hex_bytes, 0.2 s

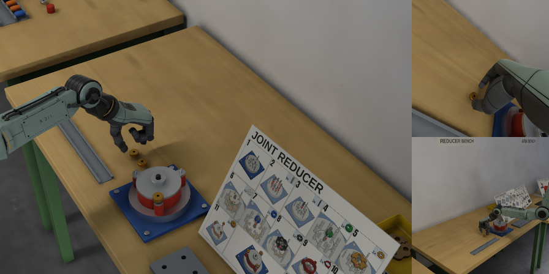R -194 1110 1255, 0 100 -1, 84 1 54, 21, tips 19 28 148, 20 84 150, 8 52 89, -14 48 79. Base. Camera 1975, 0 66 76, 100 0 0

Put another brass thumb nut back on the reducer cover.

7FD7F9814800800800CF9800800800800800800800800800800800800800800800
